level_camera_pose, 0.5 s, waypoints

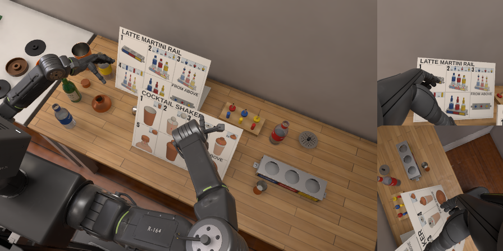R 46 869 382, 12 55 82, 13 81 -57, 81, tips 13 -10 103, 18 89 104, 3 90 105, -10 90 102, -24 88 86. L -309 956 674, 72 68 -16, -20 -2 -98, 81, tips 13 10 103, 18 -89 104, 3 -89 105, -11 -90 102, -24 -88 86. Base. Camera 1243, 0 91 42, 100 0 0
R512717346512555582513581443081t500500500i500500500m500500500r500500500l500500500 L423739418572568484480498402081t500500500i500500500m500500500r500500500l500500500 B500500500

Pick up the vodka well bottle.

R505698374528526592407483533081 L423739419572568484480498402081
